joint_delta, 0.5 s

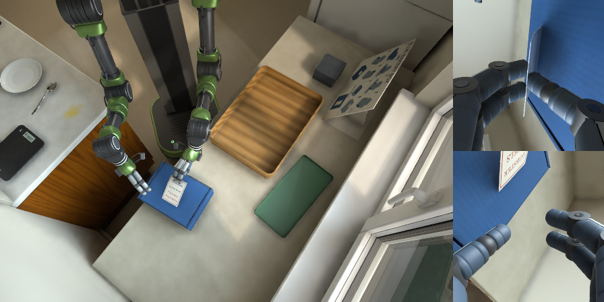R joints 8 14 106 11 -105 -26, 657 -215 958, 77 35 -53, 50 18 85, 32, tips 0 -25 145, 12 24 146, -12 24 146. L joints -21 17 95 12 -87 -24, 650 -78 946, 63 -67 -39, -27 28 -92, 0, tips 0 6 145, 12 -7 146, -12 -7 146. Torso joints 613. Base. Camera 1046 45 2120, -36 8 -93, 28 96 -3

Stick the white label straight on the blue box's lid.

R451633277581543511501t500499499i500500500m500500500 L482542442455435512501t500491496i500509496m500510495 B500500500
